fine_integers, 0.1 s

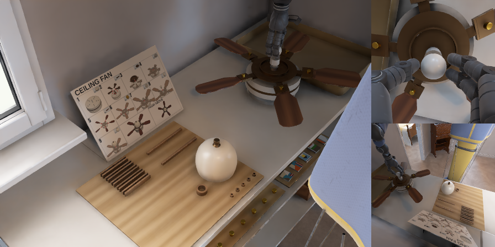R 866 -400 1016, -2 0 -100, -49 87 1, 46, tips 0 -35 177, 15 34 178, -15 34 179. Base. Camera -250 747 1996, 64 -39 -66, -55 -84 -3
86586,-40022,101559,7896,-30215,-42,4642,0,-3518,17683,1517,3355,17834,-1517,3394,17868,0,0,0

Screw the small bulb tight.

86635,-39935,101568,14303,-27893,27,4630,0,-3506,17677,1517,3398,17831,-1517,3402,17862,-2,3,1
